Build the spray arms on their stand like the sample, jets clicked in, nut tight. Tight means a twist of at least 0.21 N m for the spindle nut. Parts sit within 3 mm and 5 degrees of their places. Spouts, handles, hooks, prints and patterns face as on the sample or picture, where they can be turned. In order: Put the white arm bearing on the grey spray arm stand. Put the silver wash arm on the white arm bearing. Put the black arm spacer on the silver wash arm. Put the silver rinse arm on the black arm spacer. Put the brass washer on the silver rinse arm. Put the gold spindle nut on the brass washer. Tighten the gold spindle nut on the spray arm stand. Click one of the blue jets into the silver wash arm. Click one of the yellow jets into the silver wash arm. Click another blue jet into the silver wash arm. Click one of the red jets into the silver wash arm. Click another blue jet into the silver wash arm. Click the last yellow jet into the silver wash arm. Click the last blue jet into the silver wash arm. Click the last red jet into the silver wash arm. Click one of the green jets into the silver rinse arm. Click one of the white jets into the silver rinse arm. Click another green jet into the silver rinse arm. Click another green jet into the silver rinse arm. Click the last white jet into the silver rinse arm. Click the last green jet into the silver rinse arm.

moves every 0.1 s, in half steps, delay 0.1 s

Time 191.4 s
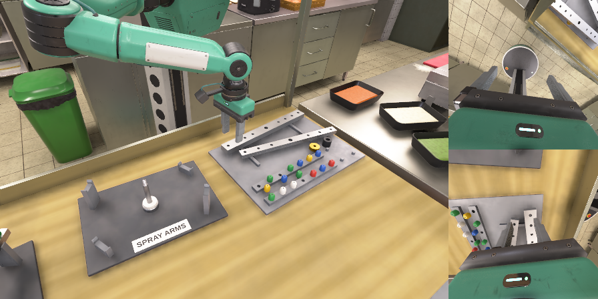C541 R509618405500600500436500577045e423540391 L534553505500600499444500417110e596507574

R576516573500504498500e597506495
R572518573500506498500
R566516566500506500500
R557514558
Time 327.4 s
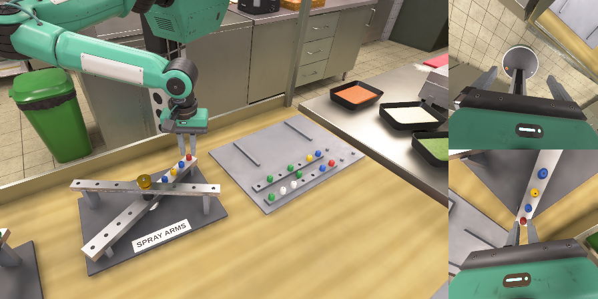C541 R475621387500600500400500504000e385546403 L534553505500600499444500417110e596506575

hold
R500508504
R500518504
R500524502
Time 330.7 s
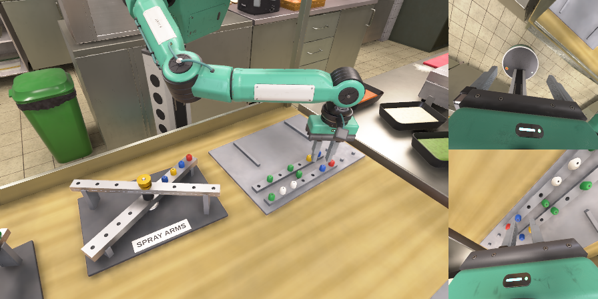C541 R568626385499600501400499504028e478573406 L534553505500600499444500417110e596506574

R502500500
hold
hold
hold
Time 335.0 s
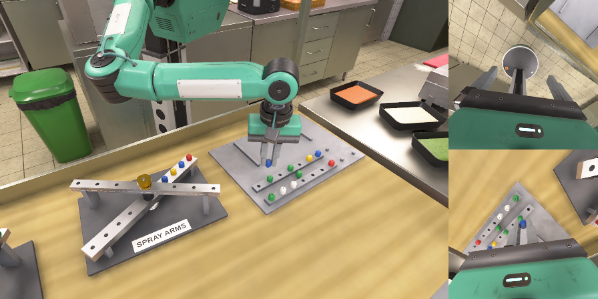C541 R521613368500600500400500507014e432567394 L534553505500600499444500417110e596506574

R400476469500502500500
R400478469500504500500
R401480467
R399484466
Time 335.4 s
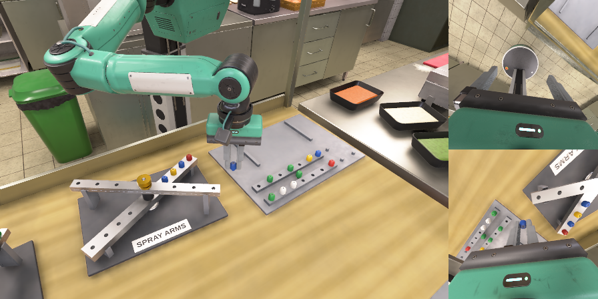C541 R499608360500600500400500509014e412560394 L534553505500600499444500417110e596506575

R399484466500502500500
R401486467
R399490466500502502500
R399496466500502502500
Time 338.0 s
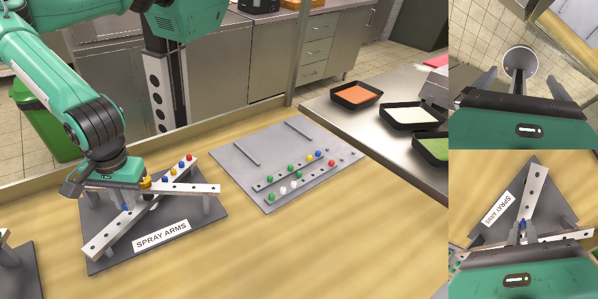C541 R446620341500600500401500512014e381541405 L534553505500600499444500417110e596506575

R501526506
R500520504
hold
hold
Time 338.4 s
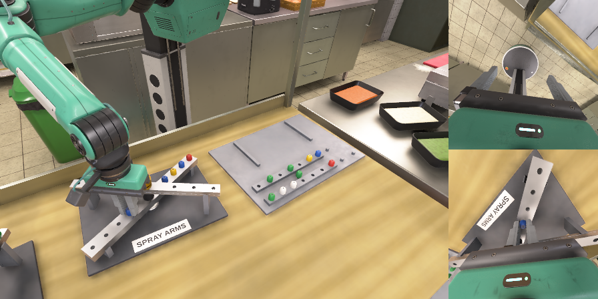C541 R446625342500600500401500512014e382542404 L534553505500600499444500417110e596506575

hold
R500498502
R500498502500500500512
hold
hold
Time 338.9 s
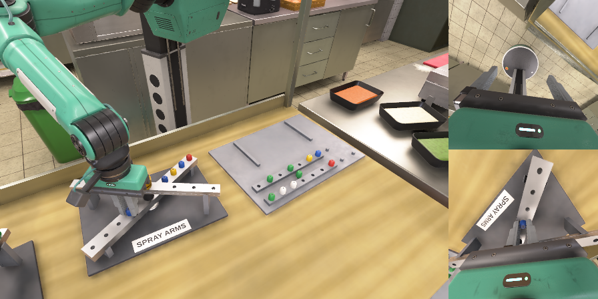C541 R446625342500600500401500512026e382543404 L534553505500600499444500417110e596506575

hold
R498494504
R498480504
R500468502
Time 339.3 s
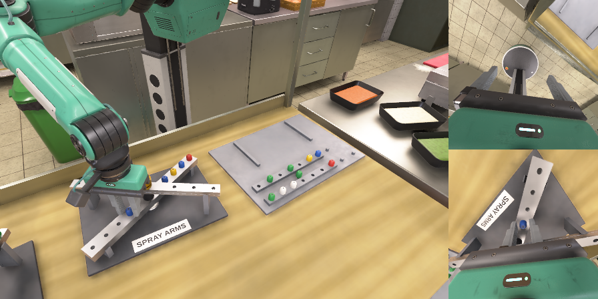C541 R446624342500600500401500512026e382542404 L534553505500600499444500417110e596506575

R500476502
R500488504
hold
hold
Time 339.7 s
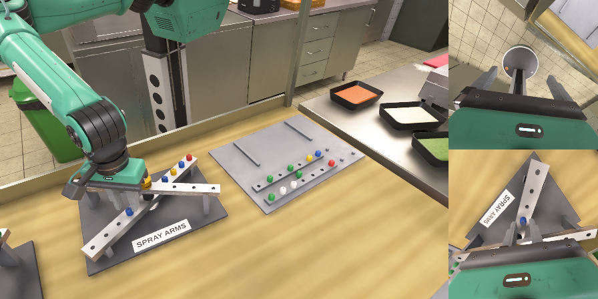C541 R446621342500600500401500512026e381541405 L534553505500600499444500417110e596506575

R500498502500500500474
hold
hold
hold
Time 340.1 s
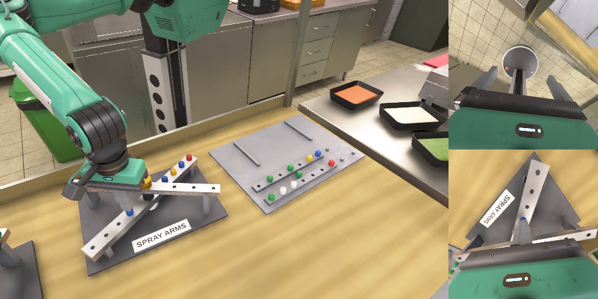C541 R446621342500600500401500512000e381541405 L534553505500600499444500417110e596506575

R500498502
R500506502
R500516504
R500524504
R498532504
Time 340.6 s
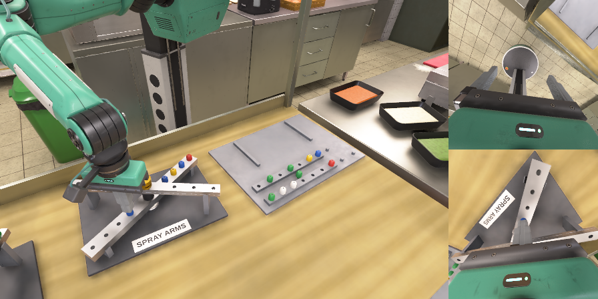C541 R446622341500600500401500512000e382542404 L534553505500600499444500417110e596506575

R498534504
hold
hold
hold
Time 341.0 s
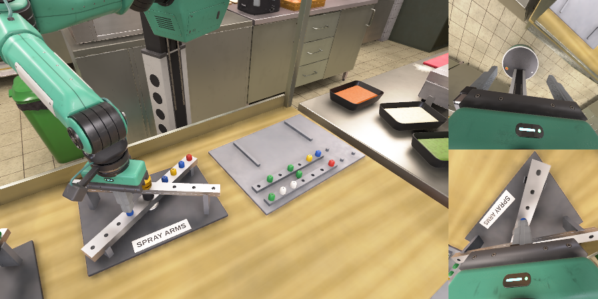C541 R446622341501600499401501512000e382542404 L534553506500600499444499417110e596506574

hold
R498510504
R501484506
R513452511
R528422519
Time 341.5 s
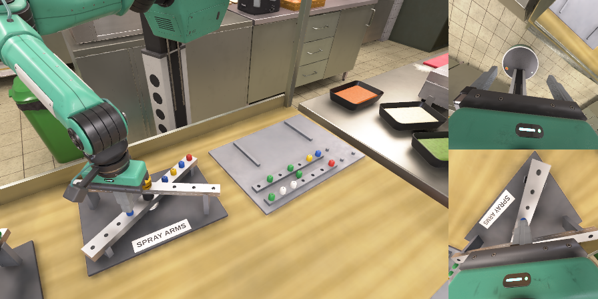C541 R447619342500600500401500512000e381541405 L534553504500600500444500417110e596506574

R553426533
R577448541500500500528
R588470542
R593484541
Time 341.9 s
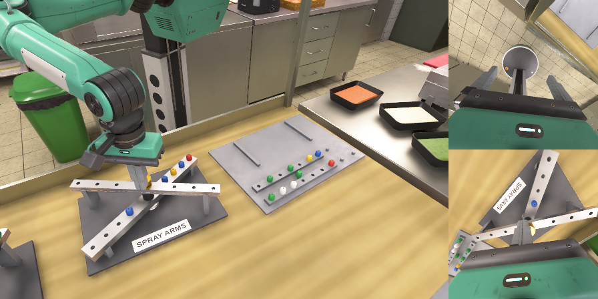C541 R460607348500600500401500512021e386545402 L534553506500600499444499417110e596506575

R594494545
R594498547e560540477
R592500547
R592504547
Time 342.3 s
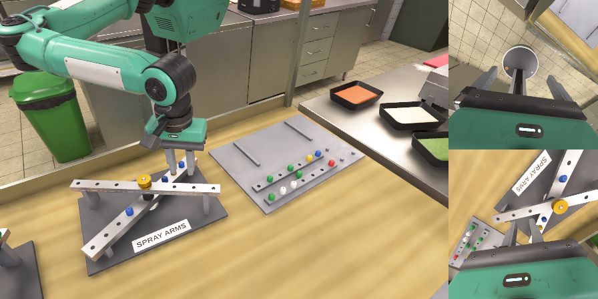C541 R481606357500600500401500512028e399554397 L534553505500600500444500417110e596506575

R592510547
R592512545
R592514545
R592514547
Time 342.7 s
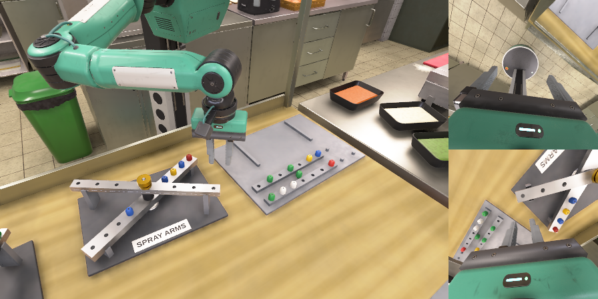C541 R502609367500600500401500512028e415563394 L534553505500600499444500417110e596506575

R592516547
R590518547
R590518545
R590520545
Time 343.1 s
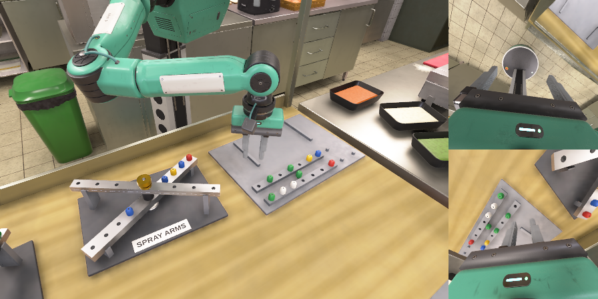C541 R522613376500600500401500512028e434569394 L534553505500600499444500417110e596506574

R590522545
R590524545
R590524545
R586524542
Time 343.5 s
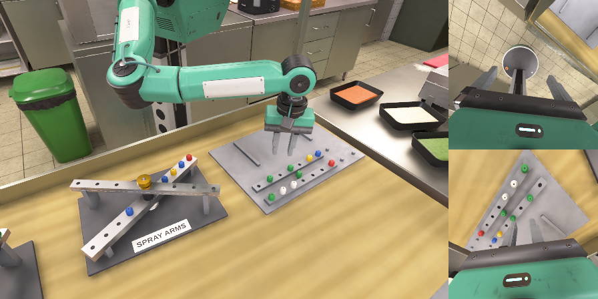C541 R545620387500600500401500512028e453574398 L534553505500600499444500417110e596506574

R579526539
R567522534
R548518527
R531514517
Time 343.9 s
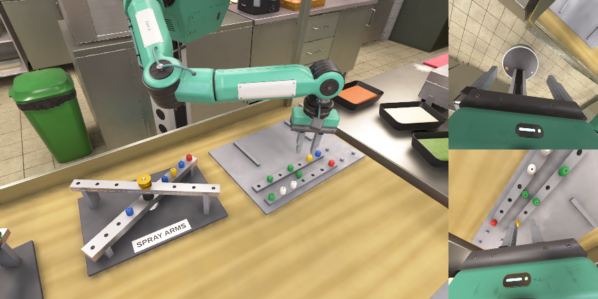C541 R559625393500600500401500512028e468576403 L534553505500600499444500417110e596506574

R513506509
hold
hold
hold
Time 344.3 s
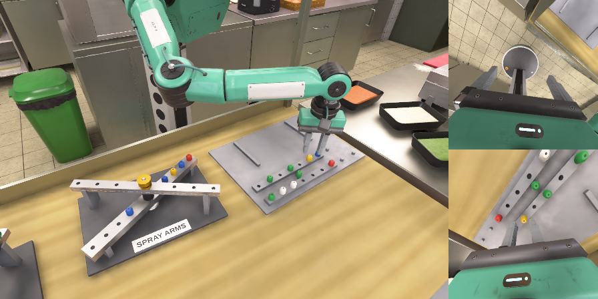C541 R562626395500600500401500512028e469576404 L534553505500600499444500417110e596506574

hold
hold
R498498502
hold
R498498502
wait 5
R498514504
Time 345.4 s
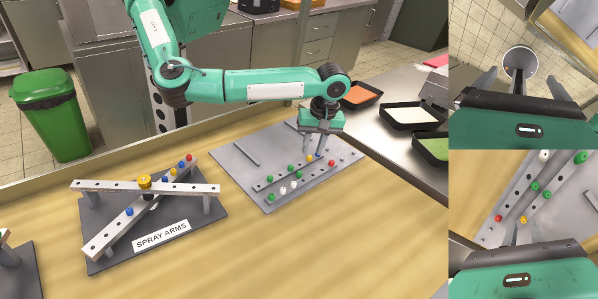C541 R562627394500600500401500512028e469576404 L534553505500600499444500417110e596506574

R498528504
R498530504
R498524502
R498512502
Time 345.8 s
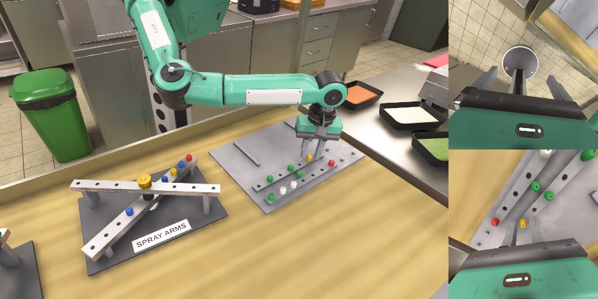C541 R562633395500600500401500512028e469579405 L534553505500600499444500417110e596506574

R500502502
hold
R500498504500500500472
hold
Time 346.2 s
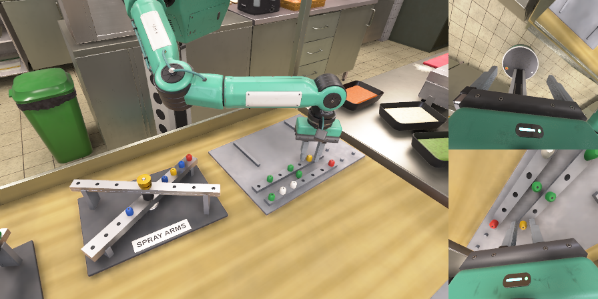C541 R562633395500600500401500512015e469579405 L534553505500600499444500417110e596506574

hold
hold
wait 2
R498476502
R494458499
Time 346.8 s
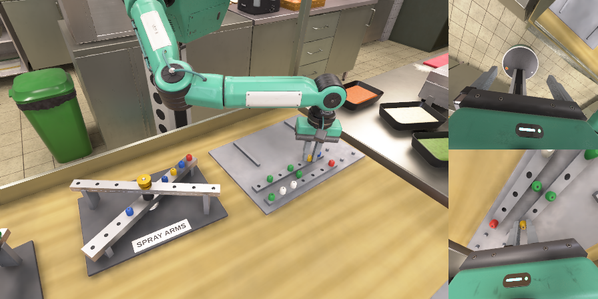C541 R562632395500600500401500512014e469578405 L534553505500600499444500417110e596506574

R475456490
R452466479500502502500
R429470467
R414470458500502500500e426492475
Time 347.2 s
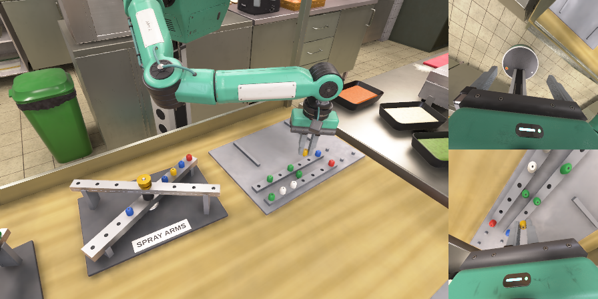C541 R552624390500600500401500513014e460575400 L534553505500600499444499417110e596506574

R406470453e416494478
R404474455500502500500e417486480
R404476455
R406476455500502500500
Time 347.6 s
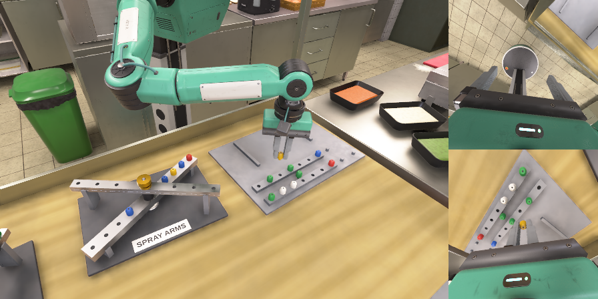C541 R531618379500600500401500514014e440572395 L534553505500600499444500417110e596506574

R406478455500504502500
R406478455
R404480455
R404480455500502500500
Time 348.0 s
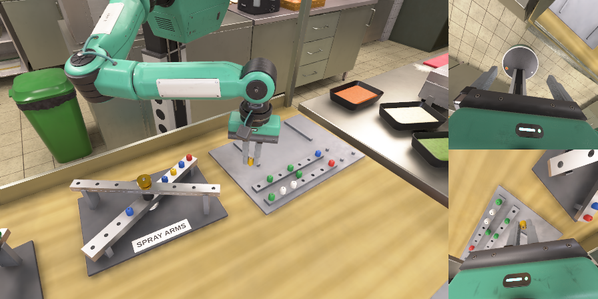C541 R510614369500600500401500516014e421565394 L534553505500600499444500417110e596506574

R404482455
R404484455500502500500
R404486455
R404486455500502500500
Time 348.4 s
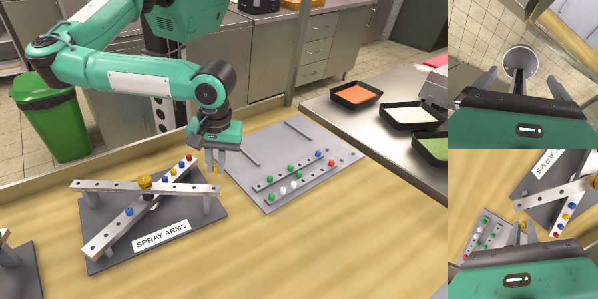C541 R486611357500600500402500518014e404557396 L534553505500600499444500417110e596506575

R404488455500504500500
R404490455
R402494455500502502500
R402498453
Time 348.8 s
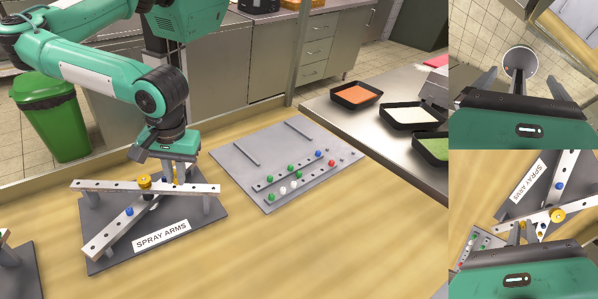C541 R467609348500600500402500520014e390549400 L534553505500600499444500417110e596506575

R404504453500502500500
R406510455
R417522462498502500500
R433532470
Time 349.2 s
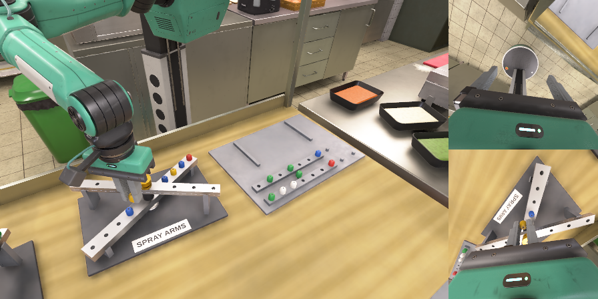C541 R447612337500600500402500521014e383542404 L534553505500600499444500417110e596506575

R457534482
R479528492
R492516499
R498504504500502500500
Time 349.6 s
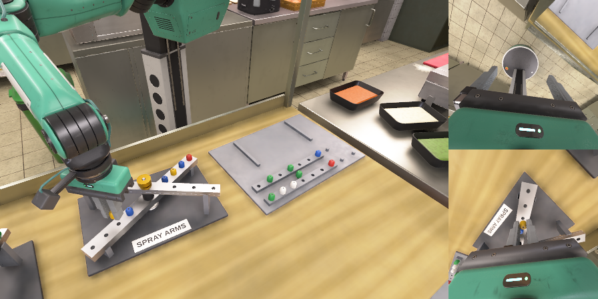C541 R441619334500600500402500521014e382542404 L534553505500600499444500417110e596506575

R500496504
hold
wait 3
R502496504
hold
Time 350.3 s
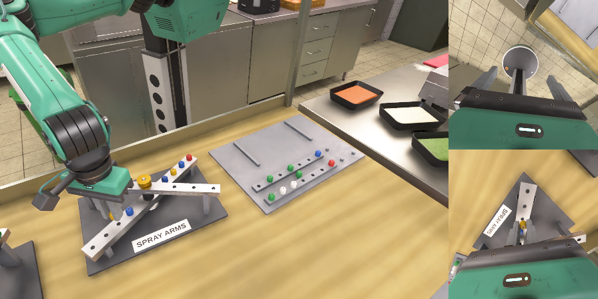C541 R441619334500600500402500522014e382542404 L534553505500600499444500417110e596506575

hold
hold
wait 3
R502510502
R502520502
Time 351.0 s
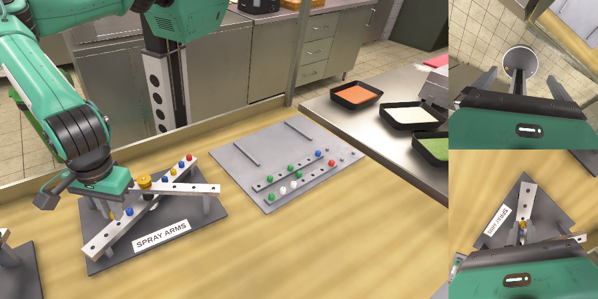C541 R441620335500600500402500522014e383543404 L534553505500600499444500417110e596506575

R502522504
R500518504
R500516504
R500512502
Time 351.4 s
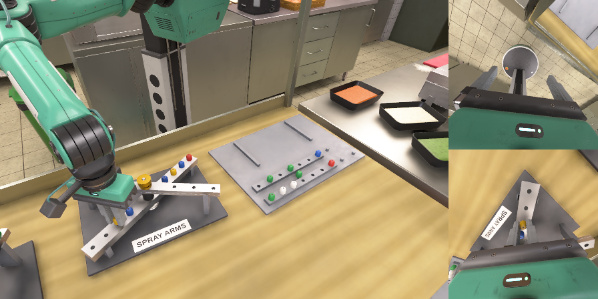C541 R442625335500600500402500522014e384544403 L534553505500600499444500417110e596506575

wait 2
R500500504
hold
R500500504500500500512
hold
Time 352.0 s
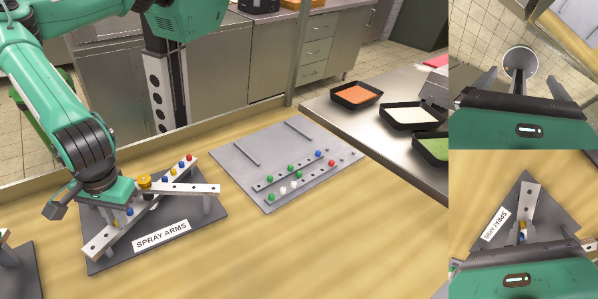C541 R442625335500600500402500522016e384544403 L534553505500600499444500417110e596506575

hold
hold
R498494502
R498480502
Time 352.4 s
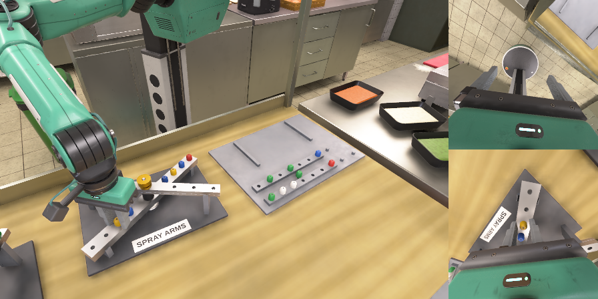C541 R442626335500600500402500522026e384544403 L534553505500600499444500417110e596506575

R500466502
R500472504
R500488504
hold
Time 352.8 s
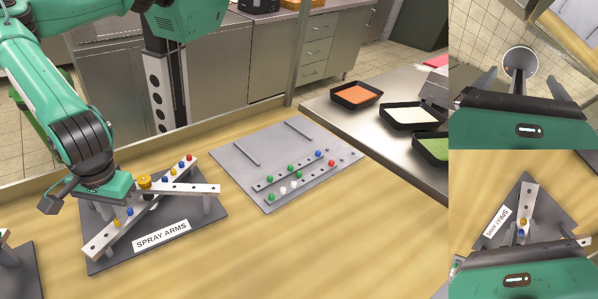C541 R441621335500600500402500522026e383543404 L534553505500600499444500417110e596506575

hold
R500498504500500500474
R500496504
hold
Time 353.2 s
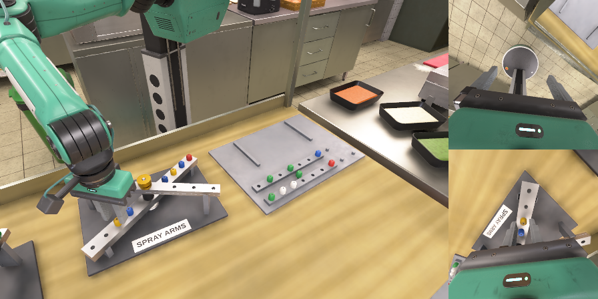C541 R442621335500600500402500522008e383543404 L534553505500600499444500417110e596506575

hold
R498500502
R498508502
R500516504
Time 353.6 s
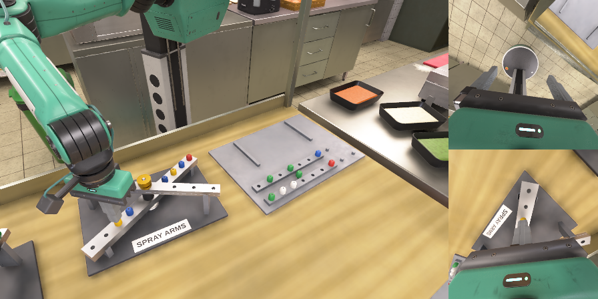C541 R441622334500600500402500522000e383543404 L534553505500600499444500417110e596506575

R500522504
R500534504
R500536504
R500534504502498502500
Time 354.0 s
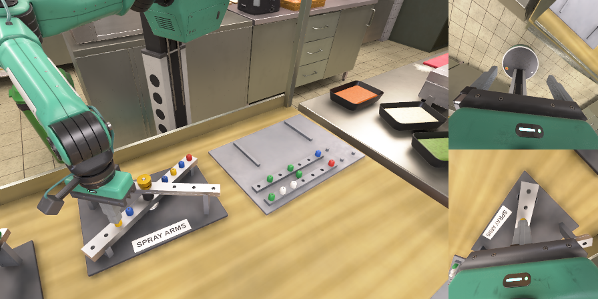C541 R441622334501600499403501522000e383544403 L534553506500600499444499417110e596506574

hold
hold
hold
R500510504
R504484504
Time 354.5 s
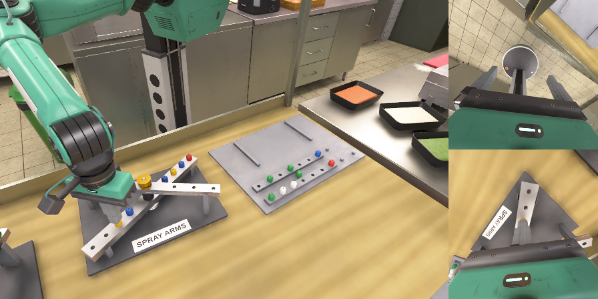C541 R441622334500600499402500522000e384544403 L534553506500600499444499417110e596506574

R517456512
R534432523
R561436540
R580456548500500500528
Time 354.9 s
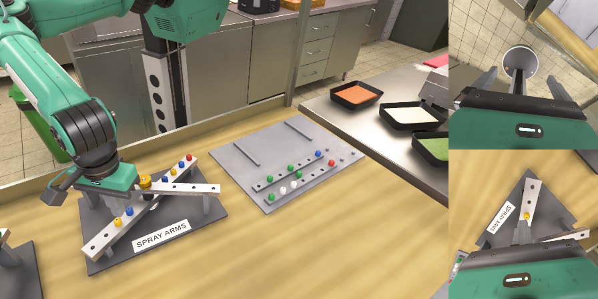C541 R449612339500600500402500521000e383543403 L534553505500600499444500417110e596506575

R592478549
R594488549
R592494551
R592496553e552534481
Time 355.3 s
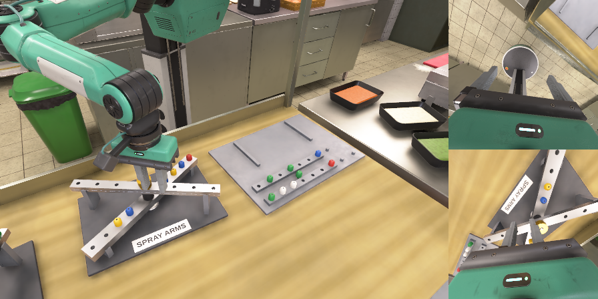C541 R467609348499600500402499522028e392550400 L534553505500600500444500417110e596506575

R594498553
R594502553
R592506551
R592506551
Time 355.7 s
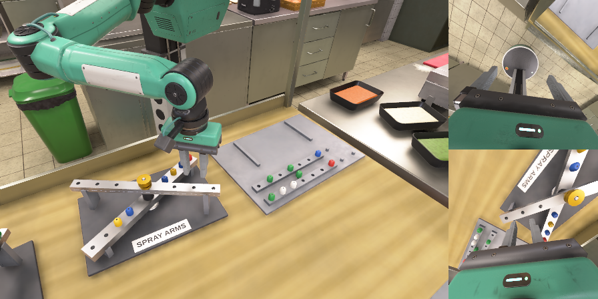C541 R488609359499600500402499522028e405558396 L534553505500600499444500417110e596506575

R592508551
R592510551
R592512551
R594512551
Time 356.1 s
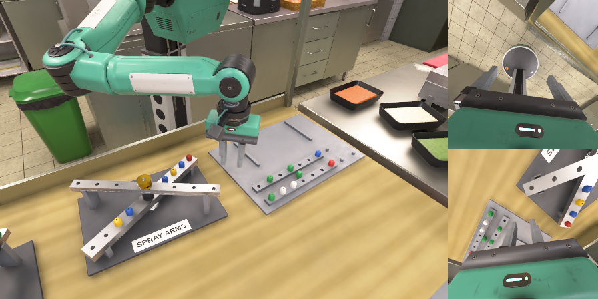C541 R509612369499600500402499522028e422566394 L534553505500600499444500417110e596506575

R592514551
R592514551
R592514551
R590516551
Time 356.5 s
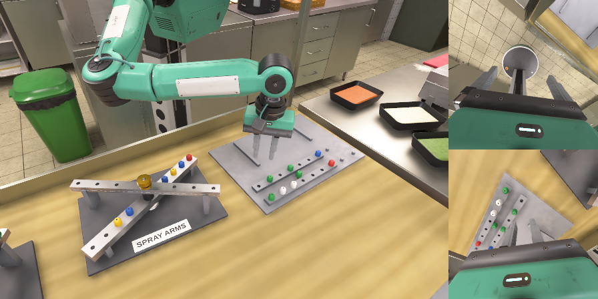C541 R529616380499600500402499522028e441572395 L534553505500600499444500417110e596506574

R590518551
R590520551
R592520551
R588520548
